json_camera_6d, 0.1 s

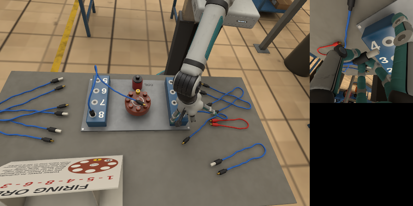R 158 38 746, 24 39 89, -13 -90 43, 17, tips 0 -17 146, 89 -29 145, 9 14 146, -9 14 146, -94 -30 144. Base. Camera 1537, 12 -53 -84
{"arm": {"position": [0.158, 0.038, 0.746], "rotation": [-0.963, 0.213, 0.164, -0.126, -0.896, 0.426], "gripper": 0.017, "thumb": [0.000, -0.017, 0.146], "index": [0.089, -0.029, 0.145], "middle": [0.009, 0.014, 0.146], "ring": [-0.009, 0.014, 0.146], "little": [-0.094, -0.030, 0.144]}, "base": [0.000, 0.000, 0.000]}

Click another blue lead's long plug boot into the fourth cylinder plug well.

{"arm": {"position": [0.168, 0.038, 0.747], "rotation": [-0.896, 0.345, 0.279, -0.190, -0.866, 0.462], "gripper": 0.003, "thumb": [0.000, -0.006, 0.140], "index": [0.090, -0.029, 0.145], "middle": [0.005, 0.006, 0.141], "ring": [-0.005, 0.005, 0.141], "little": [-0.093, -0.030, 0.144]}, "base": [0.000, 0.000, 0.000]}
